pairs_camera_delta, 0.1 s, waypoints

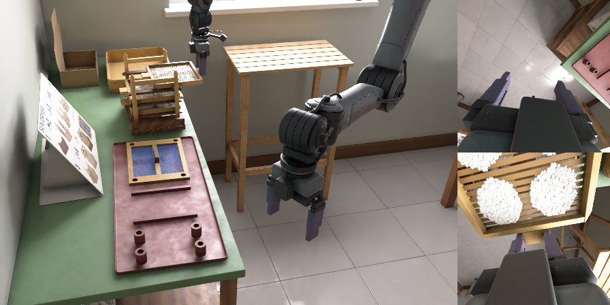R -112 -331 1940, -2 85 53, -29 -52 81, 39. L 129 137 983, -2 85 53, -67 -41 62, 94. Base. Camera 947, 2 -85 -53

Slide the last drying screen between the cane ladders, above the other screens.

R: position x=-42 y=+6 z=-11 rotation rx=-0.1 ry=+0.8 rz=+1.1 grip=-39 | L: position x=+0 y=+0 z=+0 | base forward=+0 left=+0 turn_left=+0.0
